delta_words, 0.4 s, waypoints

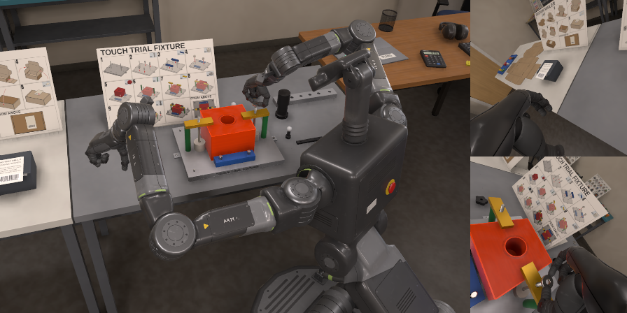R 104 915 1289, 5 100 -4, -74 7 67, 10, tips 18 29 107, 18 63 108, 6 45 65, -10 42 58, -22 41 52. L -310 872 931, 0 100 0, 96 0 -27, 61, tips 15 -9 125, 24 -85 125, 6 -84 126, -10 -41 66, -22 -40 59. Base. Camera 1084, 2 67 74, 100 -4 0

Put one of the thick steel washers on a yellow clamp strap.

R left 1 down 2 near 1 tipaway 0 close 10t500503498i501495498m500500500r500500500l501499501 L right 1 up 1 away 1 close 1t500501500m500501500r500500500l500500500 B500500500
